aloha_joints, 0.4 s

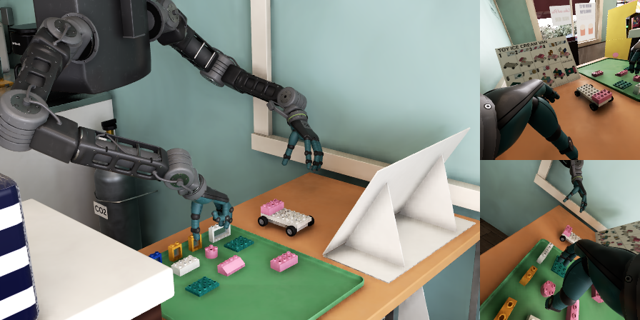R joints 47 66 -81 107 90 -35 -42, 424 -223 75, 0 0 -100, 34 94 0, 77, tips 15 1 124, 24 92 125, 7 93 126, -10 40 66. L joints 14 50 -32 98 83 -41 -13, 508 202 108, -8 -44 -90, -86 48 -16, 96, tips 15 12 123, 21 -106 124, 4 -106 125, -13 -107 122. Torso joints 471. Base. Camera 1085 -1497 776, -39 86 -34, 92 40 -3
[0.246, 0.865, -0.565, 1.709, 1.446, -0.713, -0.220, 1.00, 0.015, 0.012, 0.123, 0.021, -0.106, 0.124, 0.004, -0.106, 0.125, -0.013, -0.107, 0.122, 0.828, 1.157, -1.417, 1.874, 1.567, -0.611, -0.733, 0.80, 0.015, 0.001, 0.124, 0.024, 0.092, 0.125, 0.007, 0.093, 0.126, -0.010, 0.040, 0.066, 0.471, 0.000, 0.000, 0.000]

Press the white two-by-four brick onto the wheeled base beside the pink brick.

[0.247, 0.865, -0.565, 1.709, 1.446, -0.714, -0.221, 1.00, 0.015, 0.012, 0.123, 0.021, -0.106, 0.124, 0.004, -0.106, 0.125, -0.013, -0.107, 0.122, 0.737, 1.317, -1.362, 1.850, 1.834, -0.610, -1.072, 0.80, 0.015, 0.000, 0.124, 0.023, 0.093, 0.125, 0.007, 0.093, 0.126, -0.010, 0.040, 0.066, 0.471, 0.000, 0.000, 0.000]
